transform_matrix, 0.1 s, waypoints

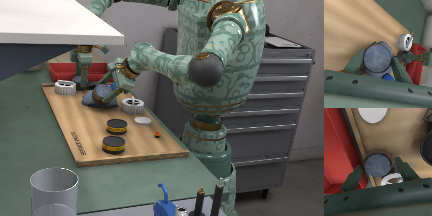R 521 -77 51, 2 -15 -99, -18 97 -15, 79. L 454 145 82, 53 -43 -73, 14 -81 57, 64. Base. Camera 631 1540 570, -25 -90 -35, -97 23 11
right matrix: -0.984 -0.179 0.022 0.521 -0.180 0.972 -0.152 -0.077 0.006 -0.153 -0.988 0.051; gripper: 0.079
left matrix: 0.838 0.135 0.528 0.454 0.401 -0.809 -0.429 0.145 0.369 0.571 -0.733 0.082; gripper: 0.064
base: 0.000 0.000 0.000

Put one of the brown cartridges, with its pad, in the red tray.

right matrix: -0.984 -0.178 0.025 0.522 -0.180 0.972 -0.151 -0.079 0.002 -0.154 -0.988 0.039
left matrix: 0.842 0.131 0.524 0.455 0.396 -0.808 -0.436 0.145 0.366 0.574 -0.732 0.082; gripper: 0.051
